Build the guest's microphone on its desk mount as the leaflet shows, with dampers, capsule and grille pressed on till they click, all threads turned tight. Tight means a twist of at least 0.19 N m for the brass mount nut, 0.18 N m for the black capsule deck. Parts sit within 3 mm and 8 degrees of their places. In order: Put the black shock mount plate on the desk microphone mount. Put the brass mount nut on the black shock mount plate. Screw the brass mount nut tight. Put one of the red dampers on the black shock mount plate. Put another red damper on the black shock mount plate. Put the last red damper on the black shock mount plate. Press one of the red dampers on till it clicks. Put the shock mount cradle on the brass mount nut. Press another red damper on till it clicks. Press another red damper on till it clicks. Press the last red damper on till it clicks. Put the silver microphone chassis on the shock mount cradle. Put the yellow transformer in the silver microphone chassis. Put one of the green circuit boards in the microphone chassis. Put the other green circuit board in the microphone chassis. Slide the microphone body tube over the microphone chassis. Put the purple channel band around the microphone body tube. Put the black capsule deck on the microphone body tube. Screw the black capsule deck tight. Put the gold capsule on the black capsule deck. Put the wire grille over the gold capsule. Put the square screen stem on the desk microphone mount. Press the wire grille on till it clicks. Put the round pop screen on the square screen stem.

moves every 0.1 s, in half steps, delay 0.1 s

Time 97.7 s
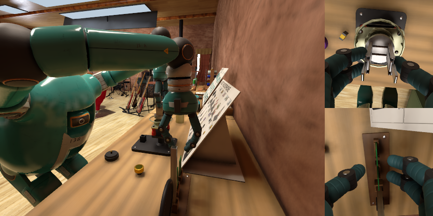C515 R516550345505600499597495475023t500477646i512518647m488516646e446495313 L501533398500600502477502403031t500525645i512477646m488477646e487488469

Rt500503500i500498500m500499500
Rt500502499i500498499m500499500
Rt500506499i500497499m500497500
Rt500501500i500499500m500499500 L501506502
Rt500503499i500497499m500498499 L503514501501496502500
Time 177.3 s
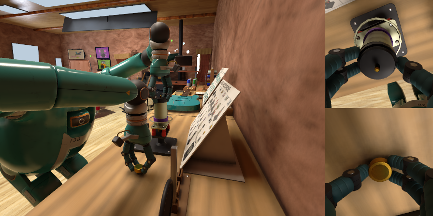C515 R485574354500600500417500555022t500480645i512519646m488519646e435504299 L500529398500600500429500429043t500529645i512469646m488470646e486487469

L500504500500612500500
L500504500500612500500e504508498
L500504500500612500500e498494501
L500504500500612500500
L500504500501612502500
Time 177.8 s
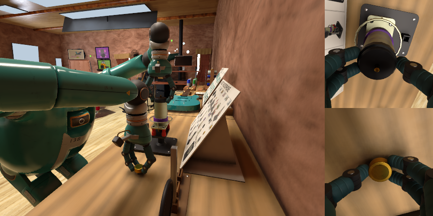C515 R485574355500600500417500555022t500480645i512519646m488519646e435504299 L500529398500600500403500524043t500529645i512469646m488470646e487489469

L500504500501612502500e505512496
L500504500500612500500
L499504498500606500500
L499504498501568502500
hold
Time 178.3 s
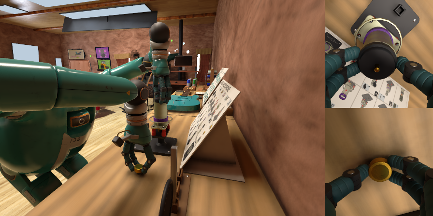C515 R485574355500600500417500555022t500480645i512519646m488519646e435504299 L501529399500600500467500595043t500529645i512469646m488470646e489493468

L497504499500504500500
hold
hold
hold
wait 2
R499500498
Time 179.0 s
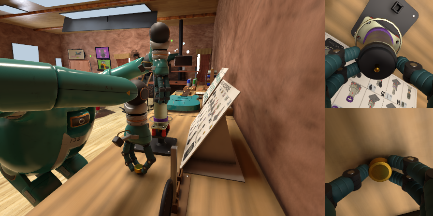C515 R485574354500600500417500555022t500480645i512519646m488519646e435504299 L501529399500600500469500595043t500529645i512469646m488470646e489493468

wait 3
Lt500491498i500507499m500508499
Lt500501500i500501500m500501500
Lt500501500i500498500m500498500
Lt500502500i500497500m500497500
Lt500503500i500496500m500496500
Lt500506500i500495500m500495500
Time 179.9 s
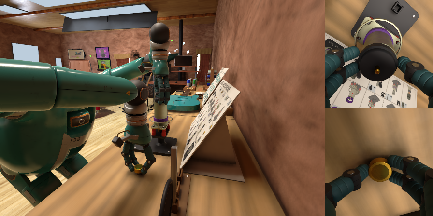C515 R485574354500600500417500555022t500480645i512519646m488519646e435504299 L500530399500600500469500595048t500532645i512467646m488467647e489493468

Lt500506500i500497500m500496500
Lt500504500m500498500
Lt500501500
hold
L500498500500476500500
L500498500500432500500
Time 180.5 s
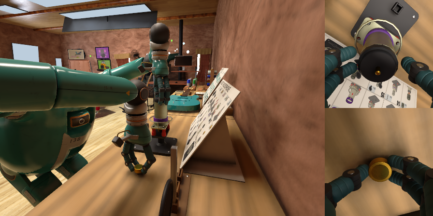C515 R485574354500600500417500555022t500480645i512519646m488519646e435504299 L500530399500600500469500595057t500538645i512464646m488464647e489493468

L500498500500402500500e493478503
L502500499500392500500e486462504
L500498500500390500500
L500498500500388500500e489474505
L500500500499390498500
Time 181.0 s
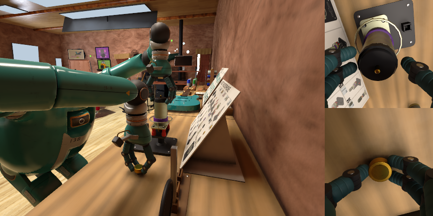C515 R485574354500600500417500555022t500480645i512519646m488519646e435504299 L500529398499600501405499533057t500538645i512464646m488464647e486486469

L502500499499390498500
L499500498500390500500
L501500497500388500500e488478498
L501500497500390500500
L500498500500390500500
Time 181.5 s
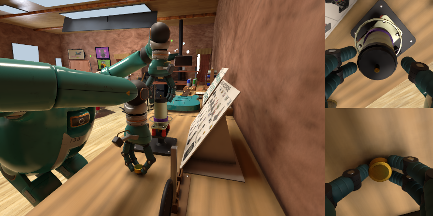C515 R485574354500600500417500555022t500480645i512519646m488519646e435504299 L500529398500600501423500437057t500538645i512464646m488464647e484481469

L500500500500390500500
L503500501500388500500
L502500499500390500500
L500500500500390500500
L500500500500390500500
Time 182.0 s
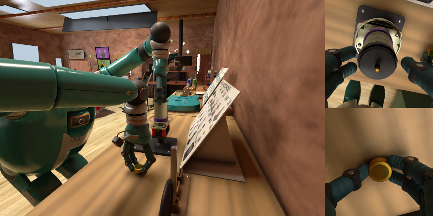C515 R485574354500600500417500555022t500480645i512519646m488519646e435504299 L501529398499600501513501401057t500538645i512464646m488464647e481477469

L501498502499390498500
L501500502500390500500e484474498
L501500502500390500500
L500498500500390500500
L500500500500390500500e495494498
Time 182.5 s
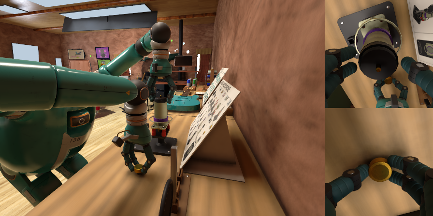C515 R485574354500600500417500555022t500480645i512519646m488519646e435504299 L501529398499600500591501459057t500538645i512464646m488464647e478472469

L500500500500390500500e500502500
L501502502500390500500e505508502
L501500502500410500500t500492500i500508500m500508500
L501500502500448500500t500496500i500503500m500503500
L500498500500478500500t500486497i500511498m500511498
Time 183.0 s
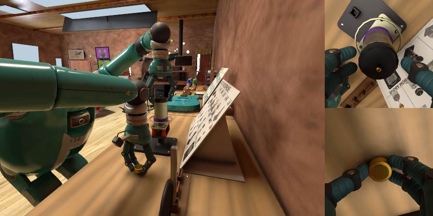C515 R485574354500600500417500555022t500480645i512519646m488519646e435504299 L501529398500600500591500542054t500536645i512465646m488465647e478472469

L499500498t500495500i500505500m500505500
Lt500499500i500501500m500501500
Lt500488497i500509498m500509498
Lt500475492i500518495m500519495
Lt500468487i500524492m500525492
L500500500500526500500t500469488i500524493m500524493
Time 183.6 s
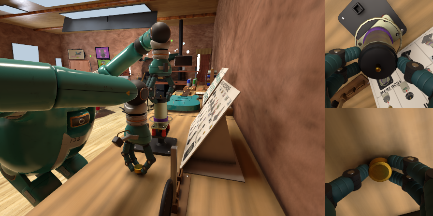C515 R485574354500600500417500555022t500480645i512519646m488519646e435504299 L501529398500600500586500551043t500530645i512470646m488470646e478472469

L500502500500572500500t500469488i500525493m500525493
L500504500500604500500
L500502500500614500500
L499502498500618500500
L499504498500618500500
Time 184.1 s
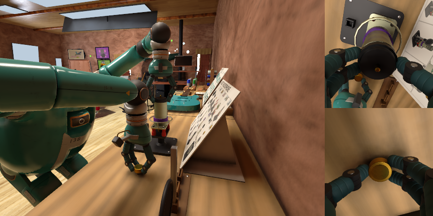C515 R485574354500600500417500555022t500480645i512519646m488519646e435504299 L501529398500600500597500477042t500529645i512470646m488470646e481477470

L497504499502618499500
L497504499502618499500
L497504499500618500500e508514499
L498504501500616500500
L498504501500616500500
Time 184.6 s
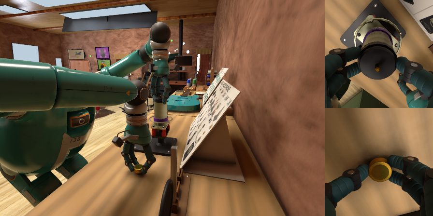C515 R485574354500600500417500555022t500480645i512519646m488519646e435504299 L501529398500600500525500403042t500529645i512470646m488470646e484483469

L498504501500618500500
L497504499501618502500
L497504499500618500500
L498504501500618500500e507516497
L498504501500618500500
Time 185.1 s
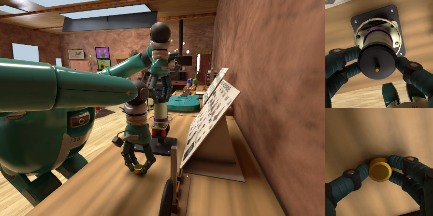C515 R485574354500600500417500555022t500480645i512519646m488519646e435504299 L500529398500600500427500432042t500529645i512470646m488470646e487488469

L497506499500618500500
L500506500500618500500e504508498
L500504500500608500500e498494501
L499504498500592500500
L497504499500576500500
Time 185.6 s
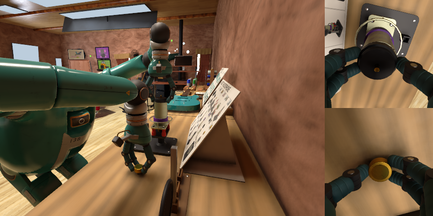C515 R485574354500600500417500555022t500480645i512519646m488519646e435504299 L501529399500600500402500519042t500529644i512470646m488470646e487489469

L497506499500560500500
L499506498500542500500
hold
hold
hold
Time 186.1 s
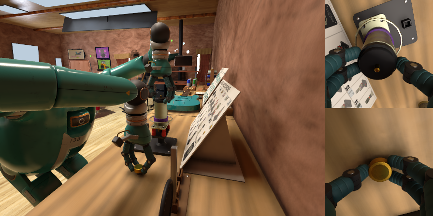C515 R485574354500600500417500555022t500480645i512519646m488519646e435504299 L501529399500600500420500560042t500529644i512470646m488470646e488491469

L497504497500480500500
L497504497500460500500t500477492i500520495m500520495e497492499
L497506497500468500500t500492498i500507499m500507499
L499506498t500501500i500499500m500499500
Lt500502500i500498500m500498500
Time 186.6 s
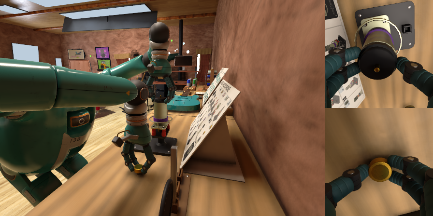C515 R485574354500600500417500555022t500480645i512519646m488519646e435504299 L500529399500600500410500544043t500530645i512470646m488470647e488490469

Lt500503500i500497500m500497500
Lt500504500i500496500m500496500
Lt500505501i500496500m500496500
hold
hold
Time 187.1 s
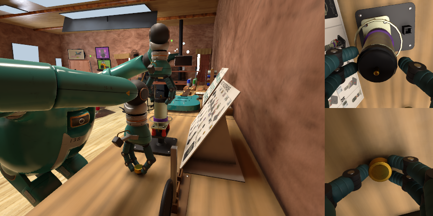C515 R485574354500600500417500555022t500480645i512519646m488519646e435504299 L500530398500600500410500544052t500535645i512465646m488465647e488490469

hold
L500494500t500501500
L500472500e489476496
R500496500 L500448504e481454495
R502470504 L501440523500496500500e481456512
R505438511500498500500 L503452547500490500500t500503500i500497500m500498500e489472535
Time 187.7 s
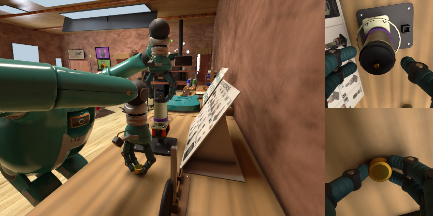C515 R485574354500600500417500555022t500480645i512519646m488519646e435504299 L500524399500600500410500544056t500537645i512464646m488463647e486486469

R512416528 L506480578500484500500e499494568
R519400544 L505502602500482500500m500498500e500506596
R522394556498498501500 L506514613501480502500e493510610
R524392559 L506516613501480502500e484512609
R524392559500498500500 L507522612500478500500
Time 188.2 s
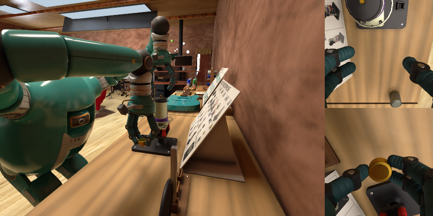C515 R489549364500600500416500554022t500480645i512519646m488519646e441492309 L501520423500600500404500529061t500540645i512461646m488462647e482484494

R526392559e527450562 L507528611500478500500
R526392561500498500500e526448569 L506532609501480502500
R525396563500496500500e527452578 L505538607501480502500
R531414576e530462589 L506546604500482500500
R536438587500496500500e533472601 L505552602500482500500
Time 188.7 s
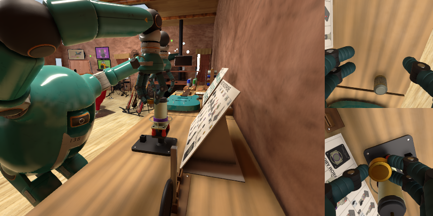C515 R494523379500600500415500552022t500480645i512519646m488519646e447482324 L502528449500600500401500512061t500540645i512461646m488461647e475489516

R535472585e532488593 L506558600501482502500
R528498569e524500570 L507562595500482500500
R517506539 L506564593502482499500
R506504513 L504564594502482499500
L503564592500484500500
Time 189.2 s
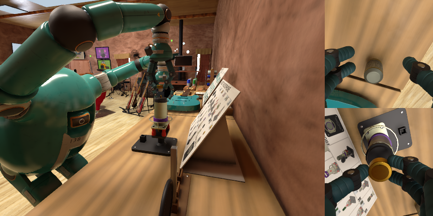C515 R502515398499600500414499551022t500480645i512519646m488519646e453478345 L503545478500600500400500493061t500540645i512461646m488461647e457498538

L503562588500484500500
L506550574500486500500
R500500500500498500500 L504538555500490500500
L501520528
L500506509502498499500
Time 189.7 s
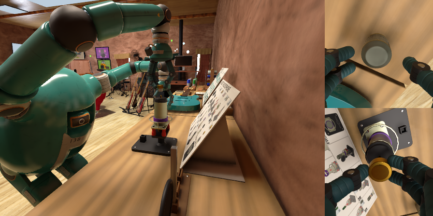C515 R502515398500600500413500550022t500480645i512519646m488519646e453478345 L504558497500600499402499481061t500540645i512461646m488461647e447501545

L500500500
hold
hold
hold
R502512499501500502500 L499524498500502500500
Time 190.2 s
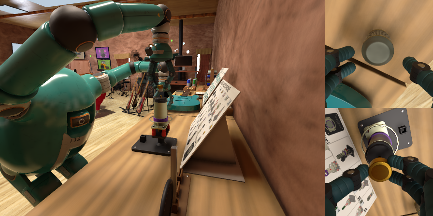C515 R502515398500600500413500550022t500480645i512519646m488519646e453479345 L504558498500600500402500481061t500540645i512461646m488461647e447501545

R502522499502500504500 L501548497
R502524499 L502556499
R500518500 L500548500t500496500i500504500m500504500
R498516501 L500530500t500488500i500512500m500512500
R500514500 L500512500t500488500m500512500
